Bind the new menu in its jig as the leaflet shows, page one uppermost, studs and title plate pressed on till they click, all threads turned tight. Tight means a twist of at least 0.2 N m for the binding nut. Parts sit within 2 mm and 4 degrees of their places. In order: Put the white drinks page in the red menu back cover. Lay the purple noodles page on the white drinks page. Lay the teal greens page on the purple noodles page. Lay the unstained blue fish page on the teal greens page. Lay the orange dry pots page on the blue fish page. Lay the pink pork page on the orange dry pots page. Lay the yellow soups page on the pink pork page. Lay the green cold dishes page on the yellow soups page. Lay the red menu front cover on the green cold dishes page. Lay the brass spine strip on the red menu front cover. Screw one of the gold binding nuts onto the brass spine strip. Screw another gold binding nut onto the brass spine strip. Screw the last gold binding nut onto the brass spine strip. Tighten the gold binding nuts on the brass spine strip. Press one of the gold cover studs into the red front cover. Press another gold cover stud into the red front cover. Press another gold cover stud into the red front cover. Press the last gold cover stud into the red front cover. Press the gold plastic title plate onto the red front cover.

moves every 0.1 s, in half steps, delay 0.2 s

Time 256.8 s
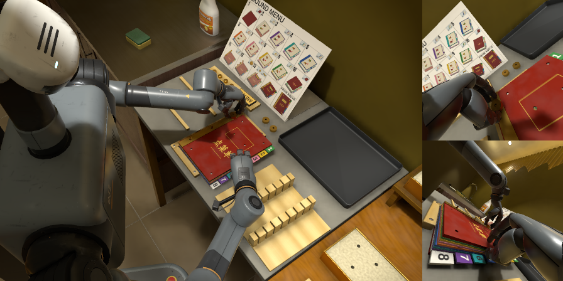C553 R520753415498576564498436576012t517533624i525561625m506561624r486561621e487704294 L519752469498600502418499443029t517473623i526428625m506428624r487460566e412693439

Lt505491498
Lt505491498
Lt505492498i500499500
Lt505492499i500498500
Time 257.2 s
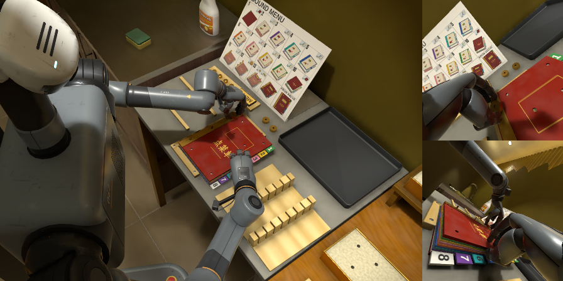C553 R520753415498576564497436576012t517532623i525561625m506561624r486561621e487704294 L520752469498600502418499443029t516475623i526431624m506428624r487460566e413694439

hold
Rt501503500 L513500501t504493499i500497500
L517500506i500497500
L518502507t504492499
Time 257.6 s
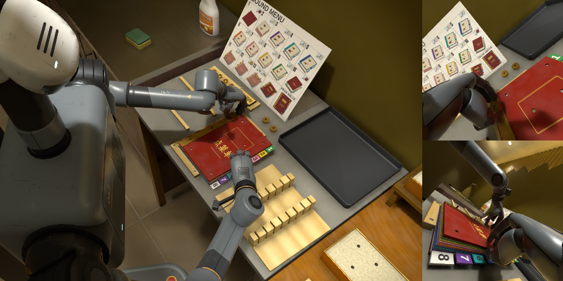C553 R520753415498576564497436576012t517532623i525561625m506561624r486561621e487704294 L520752468498600501418499443031t517477623i526430624m506428624r487460566e413694439

L517502508
L513502510
L509502511t504485498
L506502511t503483498
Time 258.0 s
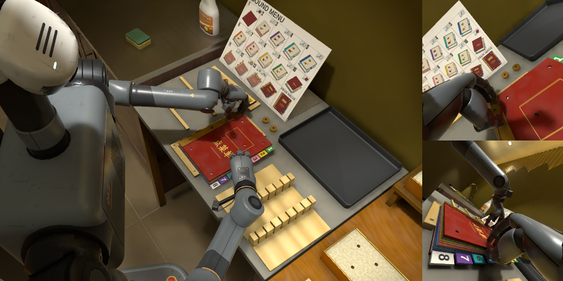C553 R520753415498576565497435576012t517533624i525561625m506561624r486561621e487704294 L522752469497600501418498443040t518484624i526428624m506428624r487460566e415694440

L504502513t502482497
L504502513t501481497
Lt500480497
Lt499479496
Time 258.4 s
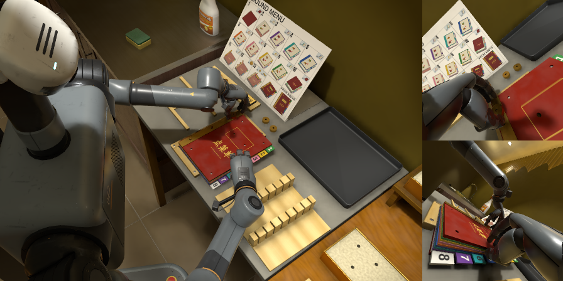C553 R520753415498576565497435576012t517533624i525561625m506561624r486561621e487704294 L522751470497600501417498444040t520485624i526428624m506428624r487460566e415693440

Lt499478496
Rt502502499 Lt499477496
Lt499476496
Lt499475495
Lt499475495i500501501
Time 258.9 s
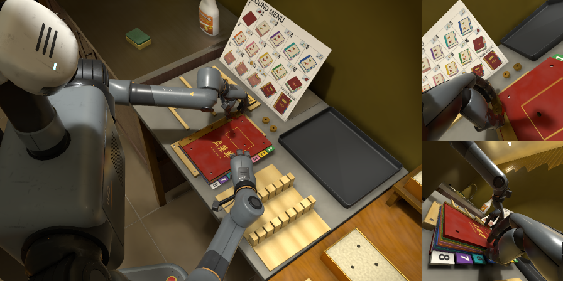C553 R520753415498576565498435576012t517533624i525561625m506561624r486561621e487704294 L522752470497600501418498443040t519484624i526428624m506428624r487460566e415693440

Lt499474495
hold
Rt501502500 L503502506t500473494
L496502499
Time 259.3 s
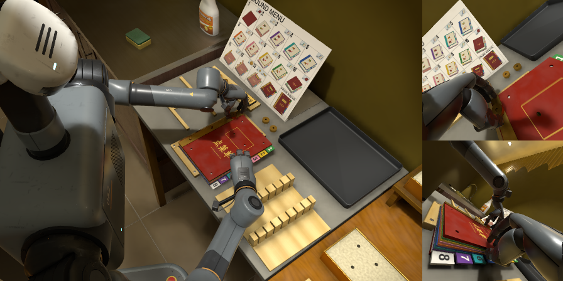C553 R520753415498576565497435576012t517533623i525561625m506561624r486561621e487704294 L521751470497600501418498443039t517483624i526428625m506428624r487460566e415693440

L496502496t503475494
L497502497t504479494i500502499
L501502499t505482495
Rt501503499 Lt505485496
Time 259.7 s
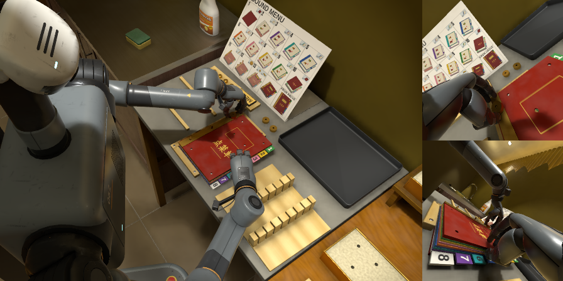C553 R520753415498576565497435576012t517532624i525561625m506561624r486561621e487704294 L520751469498600501418499443031t513474623i526426625m506428624r487460566e413693439

Lt506487496
Lt506488497i500502500
Lt506489497
Rt501503500 Lt506491497i500502500
Lt506492498
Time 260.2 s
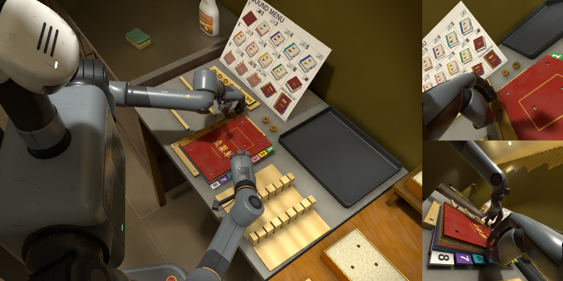C553 R520753415498576564497435576012t517532623i525561625m506561624r486561621e487704294 L519752469498600501418499443028t515472623i526428625m506428624r487460566e412693439

L508502497t506493498
L514502494e510498504
L518502496t506494499
L521500501t506494499
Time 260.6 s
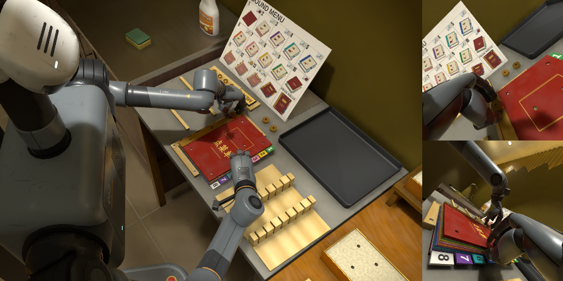C553 R520753415498576564497436576012t517532624i525561625m506561624r486561621e487704294 L519752469498600502418499443029t516474623i526429624m506428624r487460566e412693439

Rt502504499 L521500504
L521502507i500498500
L516502507
L509502508
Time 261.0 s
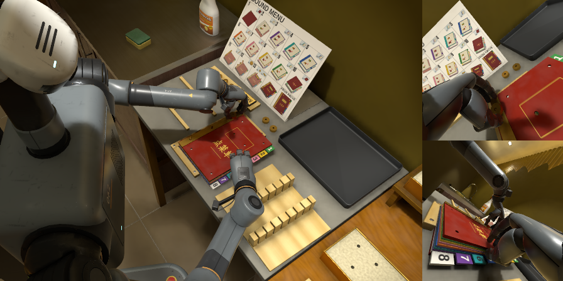C553 R520753415498576564497435576012t517533624i525561625m506561624r486561621e487703294 L522752469497600501418499443037t517482624i526430624m506428624r487460566e415693440

L506502511t505483498i500498501
L506502511t505482498
L506502511t503481497
Lt502480497
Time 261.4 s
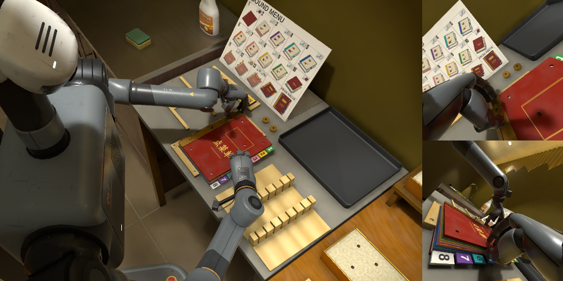C553 R520753415498576565497435576011t517533624i525561625m506561624r486561621e487703294 L522751470497600501417498444040t519485624i526428625m506428624r487460566e415693441

Lt501479497
Rt501502500 Lt501478496
Lt500477496
Lt500476496
Li500501499
Lt500475495
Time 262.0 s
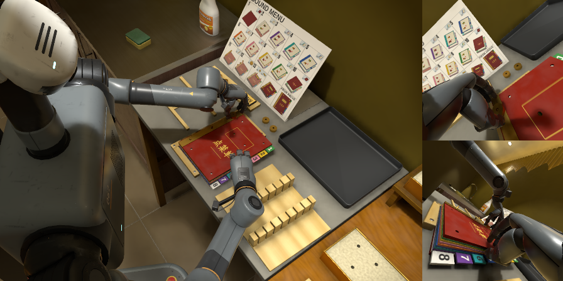C553 R520753415498576565497435576012t517533624i525561625m506561624r486561621e487703294 L521752471497600501418498443040t519484624i526427625m506428624r487460566e415693441

Rt502502499 L509502508t500475495
L503502503t500474495
L497502497
L496502496t501475494i500502500
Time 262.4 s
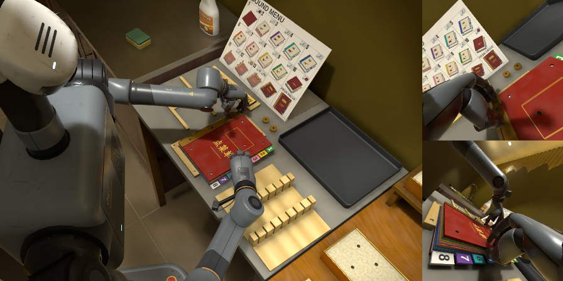C553 R520753415498576565497435576012t517533624i525561625m506561624r486561621e487703294 L521752470497600501418498443039t517483624i526427625m506428624r487460566e415693441

L499502499
L501502501t502482495
Lt503484495
Lt503486496i500501500
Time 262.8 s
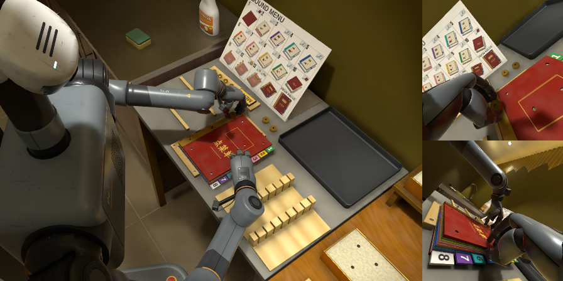C553 R520753415498576565497435576012t517532623i525561625m506561624r486561621e487703294 L519752469497600501418498443029t516473623i526428624m506428624r487460566e413693440

Rt501503500 Lt503487496
Lt502489497
Lt502490497
Lt502491497
Rt501503499 L503502503t502494498i500499500m500498500
L501502499t502495498
L501502496t502497499i500498501
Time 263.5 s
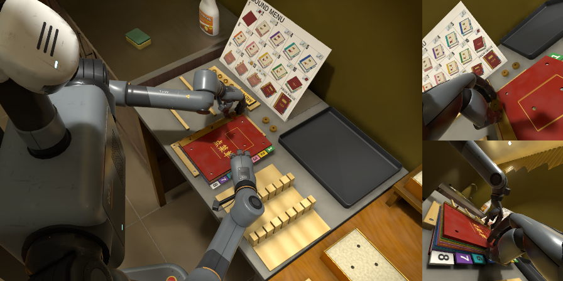C553 R520753415498576565498435576012t517533624i525561625m506561624r486561621e487703294 L519752469498600501418499443029t516473623i526428624m506428624r487460566e412693439

L504502493t502498500i500498501
L506502494t502500500
Lt502501500
Lt501501500
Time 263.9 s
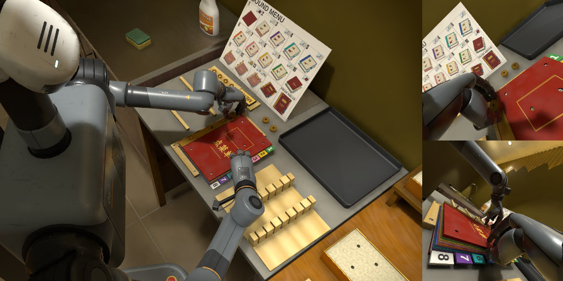C553 R520753415498576564498436576012t517533623i525561625m506561624r486561621e487703294 L520751468498600501418499443031t517474623i526426625m506426624r487460566e412693439

Lt501502500
Rt500502500 L500502500
Lt500503501
Lt498503501
Li500499499
Lt499502500
L506502506
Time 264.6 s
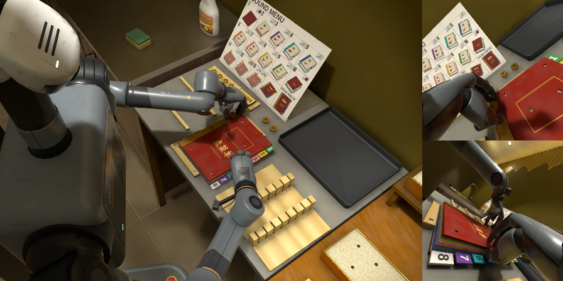C553 R520753415498576565498435576012t517532624i525561625m506561624r486561621e487703294 L520751467498600501418499443037t518479624i526426625m506426624r487460566e413693439

L514502511
L517502514
Rt501502499 L514500511t500499500i500501500
L511500508t500497500i500499500
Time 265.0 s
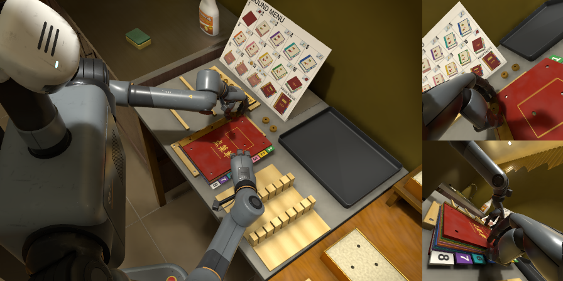C553 R520753415498576565498435576012t517532624i525561625m506561624r486561621e487703294 L521752468498600501418499443039t517482624i526425624m506426624r487460566e414693440

Lt501488499i500503500m500503499r500500499
Lt502476496i499507499m500508498r500500497
Lt503465492i499513498m500513496
Lt503461489i499512497m500512496r500500497
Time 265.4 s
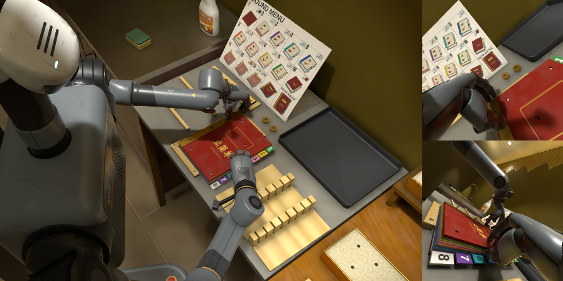C553 R520753415498576565497435576012t517532623i525561625m506561624r486561621e487703294 L523752469497600501418498443044t517488624i526427624m506428624r487460566e416693440

Lt500496500i501493501m500492502r500500502
Rt502503500 Lr500500503
L511500514t501499500i501490502r500500503
L503500511t501493500
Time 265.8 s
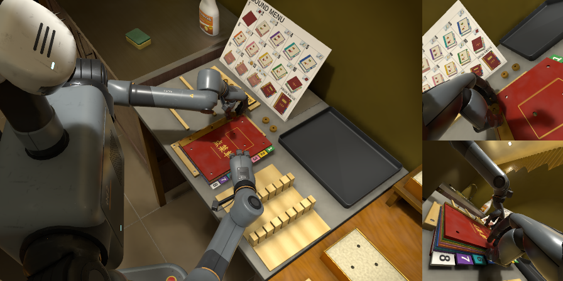C553 R519753415498576565497435576012t516532623i525561625m506561624r486561621e487703294 L522752469497600501418498443028t516481623i525436622m506437621r487460563e415693440

L499500507t501489500m500499501
L500500506t500487499
Lt500486499
Lt500485499
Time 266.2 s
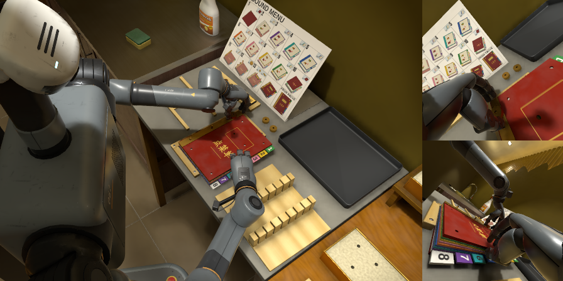C553 R520753415498576565498435576011t517533624i525561625m506561624r486561621e487703294 L523752470497600501418498443045t517488624i526426624m506426625r487460566e416693440

Lt500484498
Lt500483498
Rt501502499 Lt500483498
L504500510t500482497
L502500513t500481497
Lt500480497
L504500510
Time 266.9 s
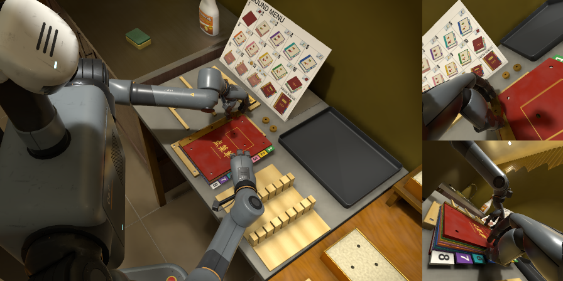C553 R520753415498576565497435576012t517533623i525561625m506561624r486561621e487703294 L522752470497600501418498443043t517486624i526426624m506426625r487460566e416693441

Lt500480496
Rt501502500 Lt500479496m500501499
Lt500478496
Lm500502499
Lt499480496i500498500m500500499
Rt501502500 L503500506
L497500500
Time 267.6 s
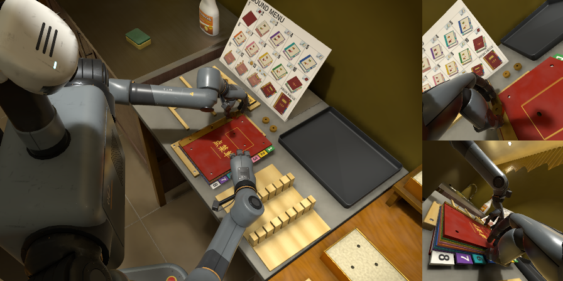C553 R520753415498576565497435576012t517532624i525561625m506561624r486561621e487703294 L521752470497600501418498443042t517484624i526426624m506424625r487460566e415693441

L491500494t500481496m500501500
L489500492m500503500
L491500494m500506500
L496502496t501489497m500509499
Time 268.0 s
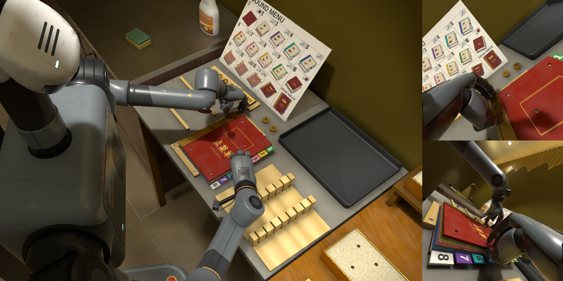C553 R520753415498576565498435576012t517532624i525561625m506561624r486561621e487703294 L520752469498600501418499443040t516477623i526421625m506419625r487460566e413693440

Lt502492498m500512498
Lt502494499m500513498
Lt502496499m500515497
L499502499t502497500m500516497
Rt500502499 Lt502498500i500501500m500508498
L496502496t501500500m500504498
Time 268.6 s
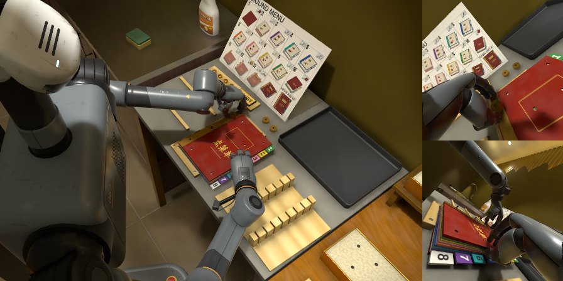C553 R520753415498576564498436576012t517532624i525561625m506561624r486561621e487703294 L519751469499600502418500443038t516474622i526424624m506416626r487460566e412693439

L493500496t501496500i500503500m500498500r500500499
Lt501495500i500505500m500499500r500500498
Lm500502500r500500497
Rt501502500 L503502497t500496499i500505499m500504499r500500497
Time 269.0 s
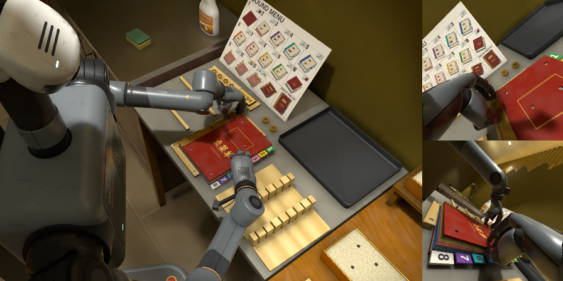C553 R520753415498576564498435576012t516533623i525561625m506561624r486561621e487703294 L519752468498600501418499443033t517474622i526425624m506422624r487460566e411693439

L507502493t499509501i500500501m500505501r500500502
L507500493t500511501i500498501
Lt500510501r500500503
Lt500503500i500498500
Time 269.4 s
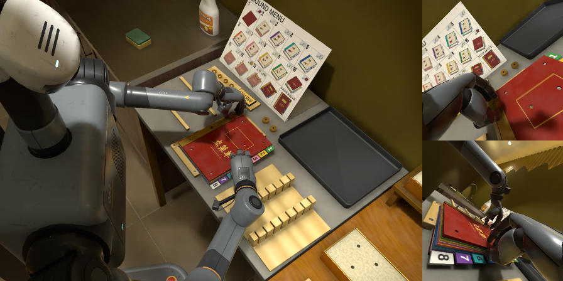C553 R520753415498576564498435576012t516532624i525561625m506561624r486561621e487703294 L519752467498600501418499443027t517472623i526430624m506426624r487460564e412693439

Lt500499500
hold
hold
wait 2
L500502503
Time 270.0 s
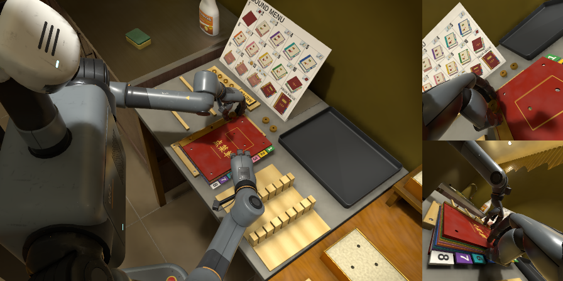C553 R520753415498576564498435576012t517532624i525561625m506561624r486561621e487703294 L519751467498600501418499443035t517479623i526428625m506428625r487460567e412693439

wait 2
L509502508
L519502515
L521502515i500499500
L517502514
L510502513t501493500
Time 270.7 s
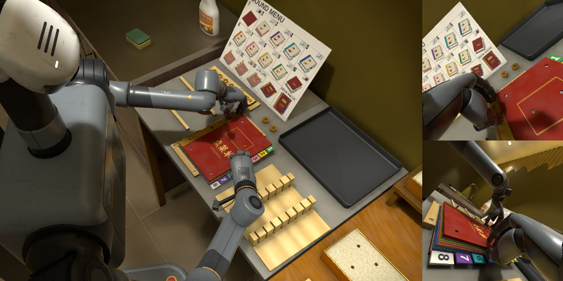C553 R520753415498576565498435576012t517532624i525561625m506561624r486561621e487703294 L521752469498600501418499443036t517481624i526428625m506428625r487460567e414694439

L504502513t501489499
L499502516t501486499i500501500m500499500
Rt502502499 L496502516t500489499i500502500m500502500
Lt501479497i499508499m500508498r500500498
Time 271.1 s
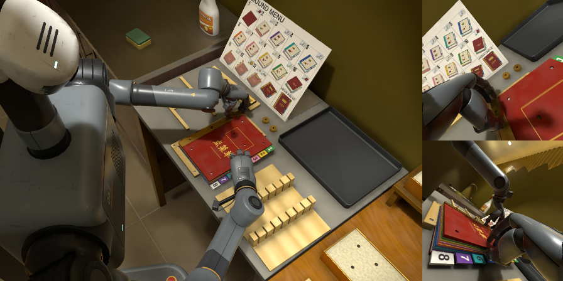C553 R520753415498576565497435576012t517532624i525561625m506561624r486561621e487703294 L523752470498600501418499443044t517488624i526427625m506429625r487460567e416693440

L503502508t502468493i499513497m500513496r500500497
Rt501502500 Lt502466491i499513496m500512495r500500497
Lt502473494i499510497m500504498r500500497
Lt504483497i499507498m500496501r500500497
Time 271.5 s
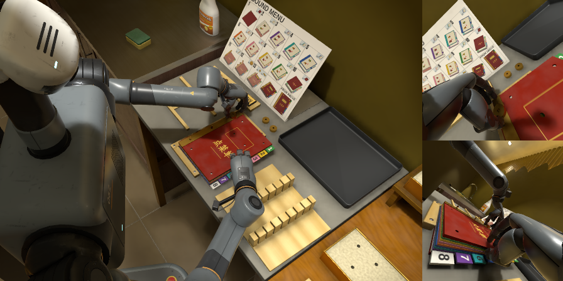C553 R520753415498576565497435576012t517533623i525561625m506561624r486561621e487703294 L522752471497600501418498443037t517486624i526430625m506434623r487460565e415693441

Lt507492499i500504499m500493503r500500497
Lt507497500i500502500m500493503r500500497
L506498497t506499500i499500500m500494502
L501500490t506500500i500499500r500499498
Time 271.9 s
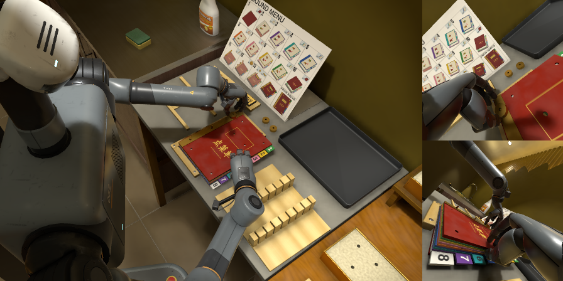C553 R520753415498576564497436576013t517532624i525561625m506561624r486561621e487703294 L521752473497600501418498443029t513479623i526431624m506437622r487460561e415693441

Rt502503500 L494500486t505500501i500498500m500497501r500499500
L487500479t503501501r500499501
L483500475t503503501r500500503
L487500479i500503500m500499500r500501503
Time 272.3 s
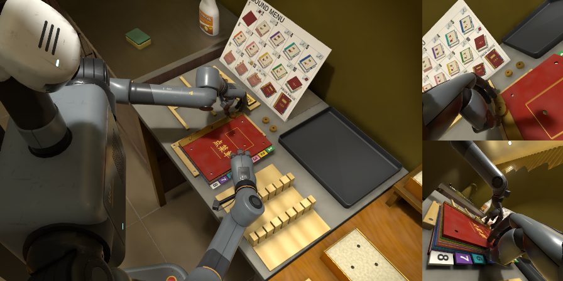C553 R520753416498576564498436576013t517532624i525561625m506561624r486561621e487703294 L521752472497600502417499444033t514479623i526429624m506431624r487459559e414693440

Rt501503499 Lt504501500i499508499m500500499
Lt504496499i499512498m500503499
Rt500503499 Lt505488498i499516497m500506498r500499499
Lt505479495i498521496m500509497r500499498
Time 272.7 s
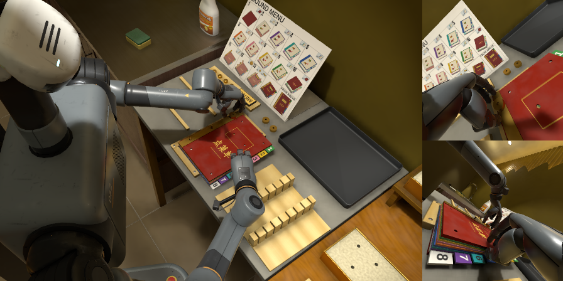C553 R520753415498577564498436577012t518532624i525561625m506561624r486561621e487703294 L518752470498600502418500443038t513480623i527419626m506430624r487459562e411693439

Lt505477494i498523496m500509497r500500497
Lt503486496i498521496m500504498r500499497
Lt503513503i499507500m500485504r500500506
L504500484t503516503i499508499m500484504r500501506
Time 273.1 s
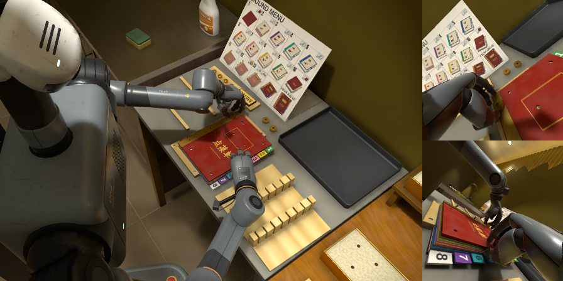C553 R520754415498577564498436577012t517532624i525561625m506561624r486561621e487703294 L518752470498600502418500443024t515470621i527420625m506439621r487459560e411693439

Rt500504499 L507502479t503517502i499509499r500500506
L504502482t502512501i499510499r500501503
Li500506499
Rt501503500 L500502500t501503500i500499500
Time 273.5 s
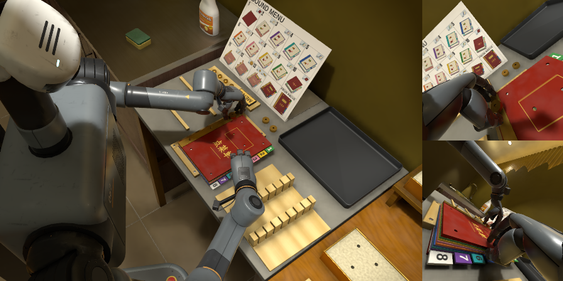C553 R520754415498576564498436576012t517532623i525561625m506561624r486561621e487703294 L519751468498600502418499443041t517483624i526425625m506426624r487459565e412693438

Lt500500499i500496500
Lt499498499
Li500499500m500501500
L501502501t499487499i499506500m500505499r500499498
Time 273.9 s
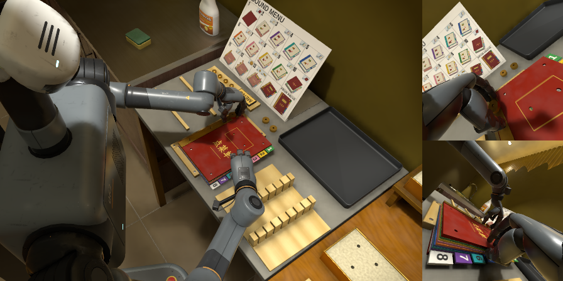C553 R520754415498576564498436576012t516533624i525561625m506561624r486561621e487703294 L519752467498600501418499443046t518489624i526427624m506425624r487460567e412694438

L509502508t501475496i499513498m500511497r500500497e509496508
L516502513t503462489i498520495m500518494r500500497e516498513
Rt501502499 L520500514t503469489i499517495m500516495r500500497
L524500518t502476493i499509498m500508499r500500497
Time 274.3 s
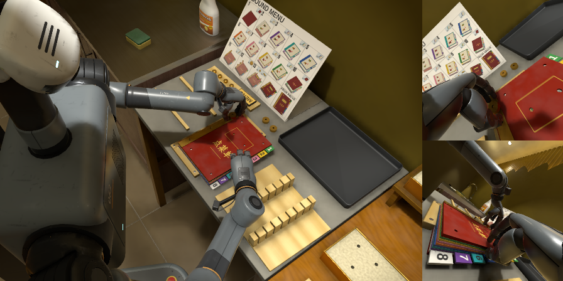C553 R520753415498576564498435576011t517533624i525561625m506561624r486561621e487703294 L520752467498600501418499443028t517476623i525432624m506431623r487460565e413693439

L521500521t502482496i500503500m500499502r500500497
L514500522t501488497i500498501m500495502r500500497
Rt502502499 L512502523t500494499i501493502m500491503r500500497
L509502520t499498500i501491503m500491503
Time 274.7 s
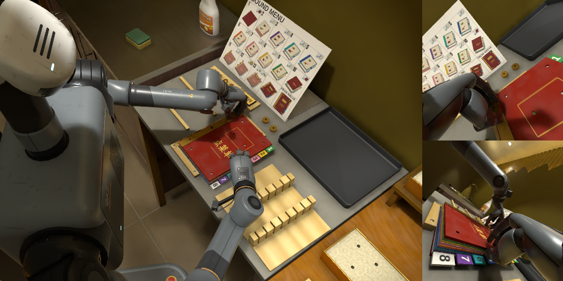C553 R519753415498576565497435576012t516533623i525561625m506561624r486561621e487704294 L521752469497600501418498443020t517479624i524443622m506443621r487460561e415693440

Rt502502500 Lt499493500i501489502m500491502r500500507
L503502511t499489499i501490501m500493501
Lt499486499i501490501r500500506
L503502508t499484498i501492500
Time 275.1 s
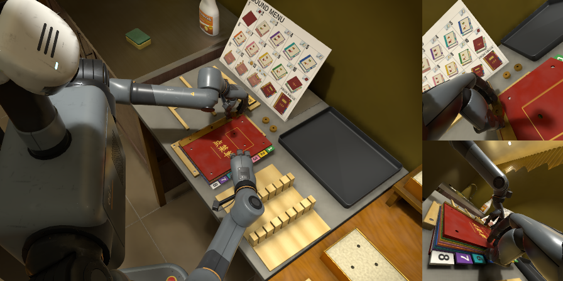C553 R520753415498576565498435576012t517533623i525561625m506561624r486561621e487704294 L522752471497600501418498443036t518488624i525436624m506433624r487460559e416693441

Lt499483498i501493500r500500501
Lt499487499i500501500m500501500
L504502507t499485498i500504500m500502500
L499502501t499488499m500501500
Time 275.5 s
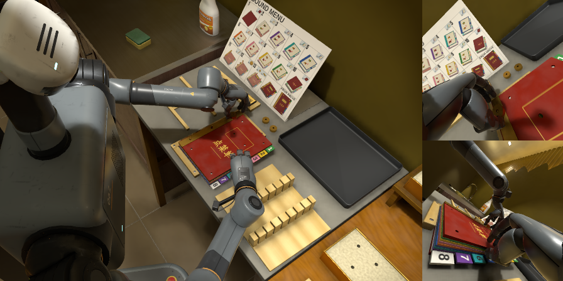C553 R520753415498576565498435576011t517533623i525561625m506561624r486561621e487704294 L522752471498600501418498443044t518487624i526426625m506428624r487460566e415693441

Rt501501500 L490502496t499492499i500499500m500498500
L483502494t499496499i500497500m500496500
L479502493
Rt500501500 L483502494
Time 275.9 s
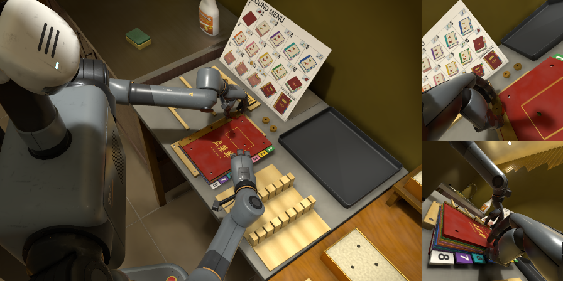C553 R520753415498576565498435576012t517533624i525561625m506561624r486561621e487704294 L521752470498600501418499443039t517483624i526426625m506429624r487460567e414693440

Li499506499
Lt500496500i500504499m500502500
Lt501489499i499508499m500506499r500500497
Lt502480496i499513498m500509497
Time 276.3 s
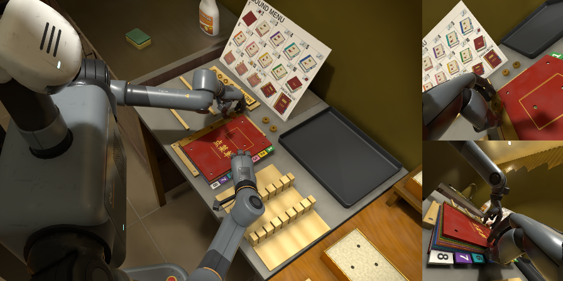C553 R520753415498576564498435576012t517533624i525561625m506561624r486561621e487704294 L519752469498600501418499443043t517481623i527417625m506425624r487460567e411693440

Lt502482496m500508498r500500497
Lt499511502i500502501m500494502r500500502
L507500493t499516502
L511500489t499517502i500496502
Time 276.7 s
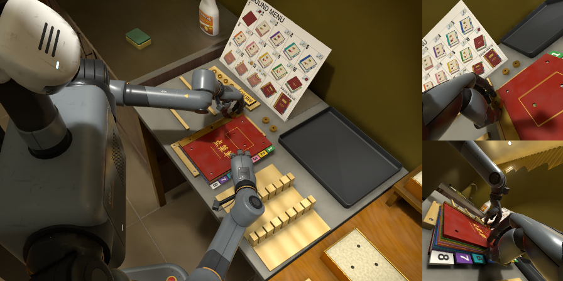C553 R520753415498576565498435576012t517532624i525561625m506561624r486561621e487704294 L518752469498600501418499443021t518468622i526428623m506434622r487460564e411693439

Rt501502499 L508502489t500508501i500497501
Lt500501500
Lt500497500i500498500
hold
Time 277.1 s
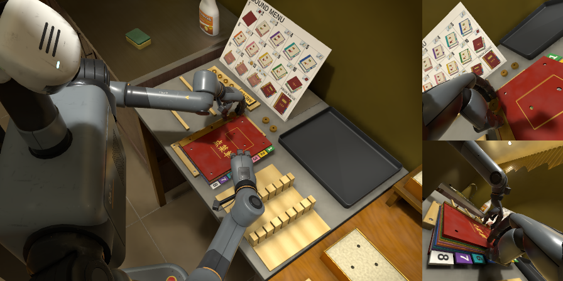C553 R520753415498576564498435576012t517532624i525561625m506561624r486561621e487704294 L519751467498600501418499443043t517485624i526426625m506425625r487460566e412693439

hold
L507502507t500497499i500502499m500501499
L516502513t501489498i499507499m500506498r500500499
L521502515t501481496i499510498m500509497r500500497
